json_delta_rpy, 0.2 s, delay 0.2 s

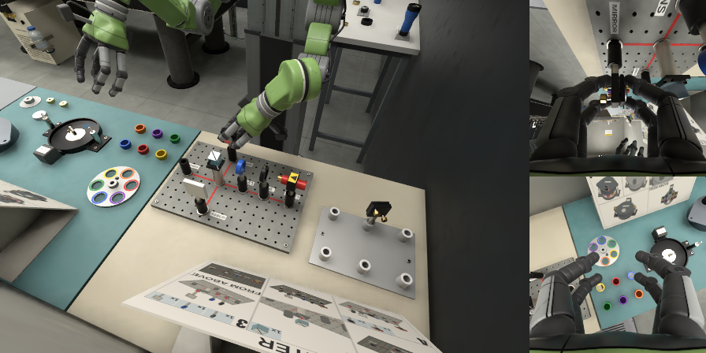R 558 -197 241, 59 -16 -79, -26 -97 0, 50, tips 18 -33 147, 18 33 147, -18 33 147, -18 -33 147. L 465 92 112, 9 -64 -76, 99 10 4, 15, tips 19 15 146, 18 -16 146, -18 -16 146, -18 17 146. Base. Camera 889 378 586, -56 -24 -79, -41 91 1

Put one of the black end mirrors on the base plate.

{"right": {"position": {"x": 0.2, "y": -0.4, "z": -0.1}}, "left": {"position": {"x": -1.4, "y": 7.0, "z": 8.6}, "grip": 0.23, "thumb": {"thumb_x": 0.0, "thumb_y": 7.9, "thumb_z": 0.1}, "index": {"index_x": 0.0, "index_y": -8.0, "index_z": 0.2}, "middle": {"middle_x": 0.0, "middle_y": -8.0, "middle_z": 0.2}, "ring": {"ring_x": 0.0, "ring_y": 7.9, "ring_z": 0.1}}}
